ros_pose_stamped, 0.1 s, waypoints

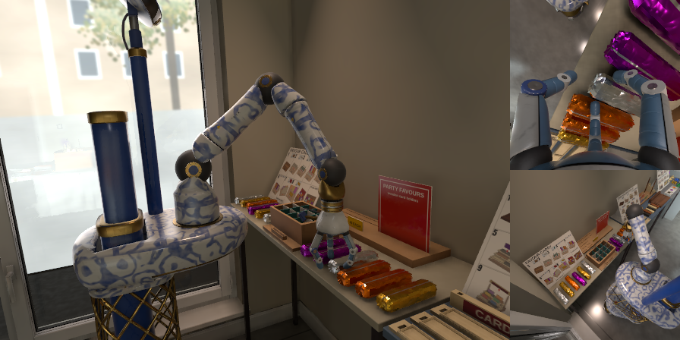R 372 -281 39, 0 0 -100, 100 0 0, 62, tips 0 -39 147, 34 20 147, -34 20 147. Base. Camera -108 -944 449, 36 92 -18, 93 -38 -5
pose: {position: {x: 0.3720, y: -0.2808, z: 0.0388}, orientation: {x: -0.707, y: -0.708, z: 0.001, w: 0.001}}
gripper: {position: 0.0618}
thumb: {thumb_x: 0.0000, thumb_y: -0.0388, thumb_z: 0.1470}
index: {index_x: 0.0336, index_y: 0.0197, index_z: 0.1469}
middle: {middle_x: -0.0336, middle_y: 0.0197, middle_z: 0.1468}
base: {forward: 0.0000, left: 0.0000, turn_left: 0.000}

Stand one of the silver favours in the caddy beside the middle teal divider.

pose: {position: {x: 0.3722, y: -0.2807, z: 0.0247}, orientation: {x: -0.703, y: -0.711, z: -0.004, w: 0.000}}
thumb: {thumb_x: 0.0000, thumb_y: -0.0389, thumb_z: 0.1470}
index: {index_x: 0.0337, index_y: 0.0198, index_z: 0.1469}
middle: {middle_x: -0.0337, middle_y: 0.0198, middle_z: 0.1468}
base: {forward: 0.0001, left: 0.0006, turn_left: 0.000}
